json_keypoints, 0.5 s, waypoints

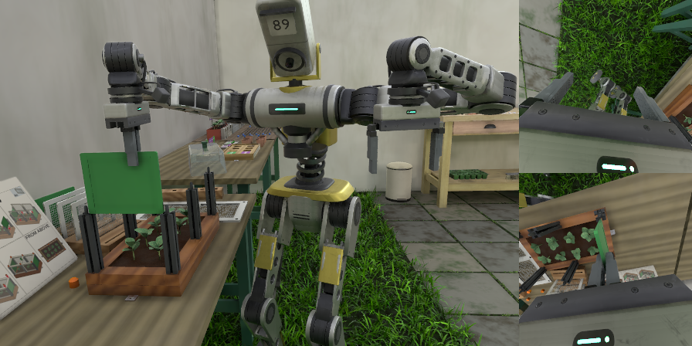R 563 -153 318, 0 0 -100, 92 39 0, 4. L 350 361 292, 0 0 -100, 50 -87 0, 110. Base. Camera 1095 456 457, -85 -48 -23, -48 87 -5
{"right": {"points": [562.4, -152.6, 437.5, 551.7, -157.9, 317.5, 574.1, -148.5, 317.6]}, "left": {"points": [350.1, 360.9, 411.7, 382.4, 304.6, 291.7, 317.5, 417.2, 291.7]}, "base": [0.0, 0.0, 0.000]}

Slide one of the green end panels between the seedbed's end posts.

{"right": {"points": [562.4, -152.4, 425.1, 553.8, -156.8, 305.1, 572.2, -149.1, 305.1]}, "left": {"points": [350.1, 360.9, 411.7, 382.3, 304.8, 291.6, 317.3, 417.4, 291.9]}, "base": [-0.1, 0.0, 0.000]}
